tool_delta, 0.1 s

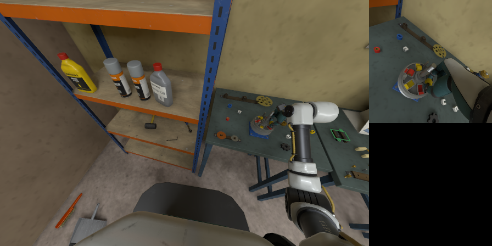R 456 512 397, -8 100 1, 24 1 97, 7, tips 18 32 124, 15 63 125, 7 45 63, -10 43 56, -22 42 51. Base. Head 9 51. Camera 604, -1 79 61, 100 1 0

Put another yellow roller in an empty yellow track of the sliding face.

R501501482500500500501t499498500i500501500m500498503r500498503l501498502 B500500500
